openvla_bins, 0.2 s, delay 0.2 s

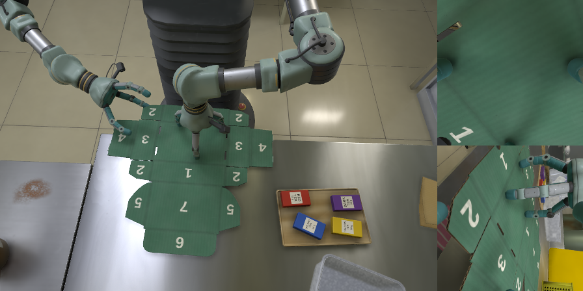R -233 -104 881, 87 48 13, -3 30 -95, 129, tips 0 -72 146, 63 36 146, -63 36 146. L -58 -32 880, -1 46 89, -6 89 -46, 121, tips 0 68 147, 59 -34 146, -60 -35 146. Base. Camera 789, 2 -45 -89

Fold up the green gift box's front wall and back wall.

142 128 122 134 131 127 231 128 128 128 128 128 128 128 128 128 128 128 128 128 127 127 217 128 128 128 128 128 128 128 129 129 128 128 128
